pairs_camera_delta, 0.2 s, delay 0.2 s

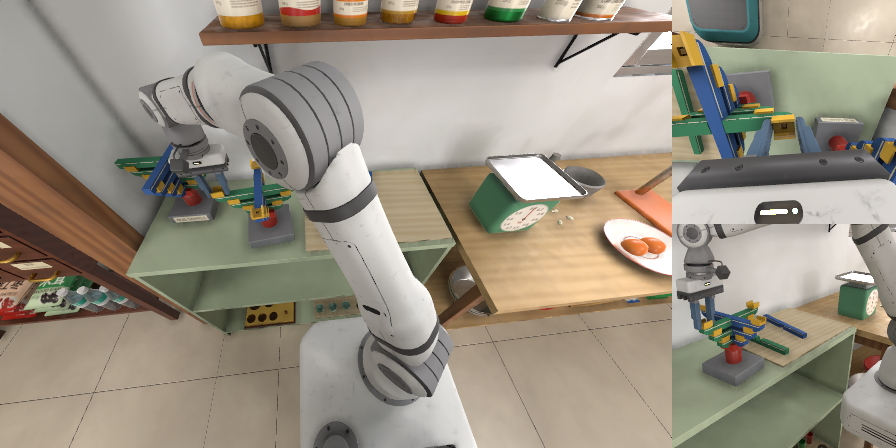R -317 -89 600, 0 62 79, -97 18 -15, 34. Base. Camera 610, 0 -62 -78

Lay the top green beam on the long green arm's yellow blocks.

position x=+0 y=-5 z=-7 rotation rx=+0.1 ry=+0.1 rz=+0.0 grip=+10 | base forward=+0 left=+0 turn_left=+0.0
